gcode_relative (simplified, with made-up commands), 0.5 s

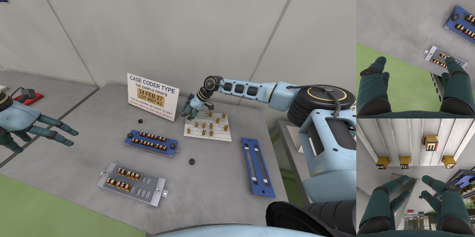R 576 -133 76, 14 47 -87, -95 30 1, 24, tips 19 -20 131, 19 20 131, -19 20 131, -19 -20 131. L 383 341 236, 0 0 -100, 0 -100 0, 112, tips 19 66 131, 19 -66 131, -19 -66 131, -19 66 131. Base. Camera 132 -13 541, 66 -11 -74, -17 -99 0

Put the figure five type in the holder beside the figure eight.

T1 G91 G1 X7.6 Y-8.1 Z-20.5 A-0.2 B0.4 C0.3 S23.9
